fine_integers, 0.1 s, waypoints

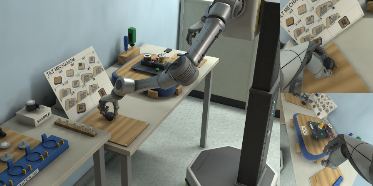R 404 -256 180, 0 1 -100, 76 65 1, 26, tips 15 29 134, 26 72 136, 7 72 135, -11 43 71. L 548 534 31, 0 0 -100, -100 -1 0, 41, tips 14 -20 133, 26 -78 135, 7 -78 135, -11 -44 69. Base. Camera -458 1999 1116, 43 -77 -48, -87 -49 0
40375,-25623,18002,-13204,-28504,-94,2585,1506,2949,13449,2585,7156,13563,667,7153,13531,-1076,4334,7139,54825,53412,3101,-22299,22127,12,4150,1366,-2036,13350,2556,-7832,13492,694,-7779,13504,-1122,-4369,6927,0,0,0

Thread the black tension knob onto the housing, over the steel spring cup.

40364,-25672,17996,-13311,-28455,-81,2645,1537,2891,13394,2585,7172,13567,666,7158,13528,-1074,4334,7149,54812,53422,3178,-22330,22150,64,2650,1545,-4207,12960,2445,-6833,13312,687,-6790,13215,-1122,-4369,6627,1,-7,-2
